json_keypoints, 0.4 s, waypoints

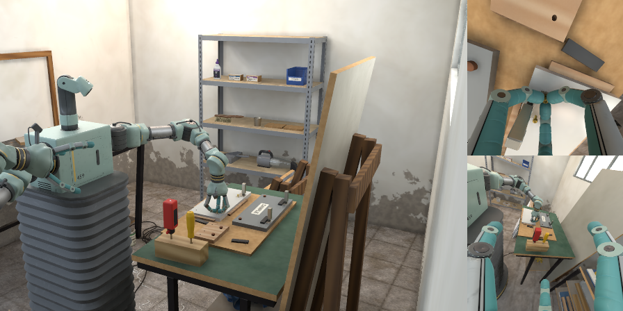R 374 -300 462, 19 94 -29, 95 -25 -17, 142, tips 0 -82 147, 71 41 147, -71 41 147. L 439 412 40, 0 0 -100, -59 -81 0, 7, tips 0 12 132, 9 -5 132, -10 -5 132. Base. Camera 1343 -1160 859, -44 85 -29, 88 47 1
{"right": {"points": [351.1, -412.8, 497.3, 296.8, -280.2, 475.8, 451.5, -320.4, 448.8], "thumb": [0.0, -81.8, 146.7], "index": [70.7, 40.8, 146.7], "middle": [-70.7, 40.8, 146.7]}, "left": {"points": [439.1, 412.4, 159.8, 431.3, 401.6, 39.8, 447.0, 423.0, 39.8], "thumb": [0.0, 11.6, 131.7], "index": [9.5, -5.1, 132.1], "middle": [-10.0, -5.3, 132.0]}, "base": [0.0, 0.0, 0.000]}

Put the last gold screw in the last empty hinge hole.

{"right": {"points": [351.3, -412.5, 497.4, 297.0, -280.1, 475.7, 451.7, -320.2, 448.8]}, "left": {"points": [440.5, 413.2, 158.1, 433.3, 403.2, 38.1, 447.9, 423.2, 38.1], "thumb": [0.0, 11.5, 131.3], "index": [8.5, -4.6, 131.4], "middle": [-9.8, -4.2, 132.0]}, "base": [0.1, -0.2, 0.000]}
